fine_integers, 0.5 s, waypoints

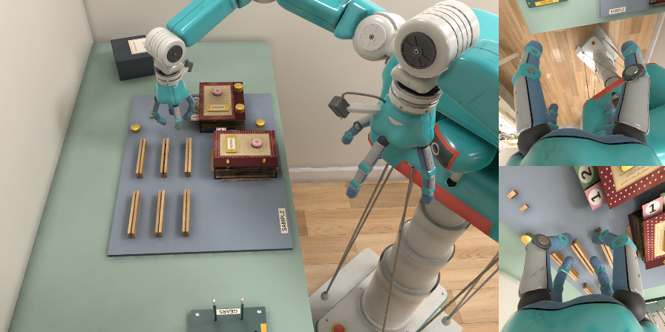R 367 -603 91, 0 1 -100, 34 94 1, 42, tips 0 -28 123, 28 0 123, 0 27 123, -28 0 123. L 352 -36 396, 0 0 -100, 0 -100 0, 126, tips 0 73 123, 73 0 123, 0 -73 123, -73 0 123. Base. Camera 797 151 883, -45 -48 -75, -76 65 3
36658,-60314,9052,-5485,-30901,-90,4189,0,-2787,12333,2773,0,12269,0,2742,12326,-2762,0,12299,35186,-3551,39634,31400,0,-26,12610,0,7273,12312,7278,0,12309,0,-7278,12309,-7281,0,12308,0,0,0

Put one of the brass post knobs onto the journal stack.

43487,-70420,7330,4213,-31130,-66,4154,0,-2783,12338,2808,0,12278,0,2735,12306,-2797,0,12308,35198,-3569,39643,31406,2,-32,12610,0,7273,12312,7278,0,12309,0,-7278,12309,-7281,0,12308,-4,-2,0
